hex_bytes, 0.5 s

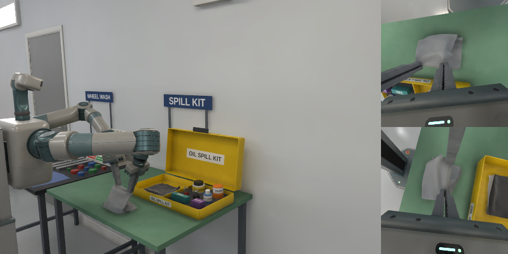R -325 589 1596, -33 91 25, 60 0 80, 5. L -404 573 1658, 20 97 -14, -77 25 59, 2. Base. Camera 697, 0 16 99, 100 1 0

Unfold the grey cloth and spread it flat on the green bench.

81D7FF7C97F780F7DAF2D80A7EF7CC8048027D7FFF800800800
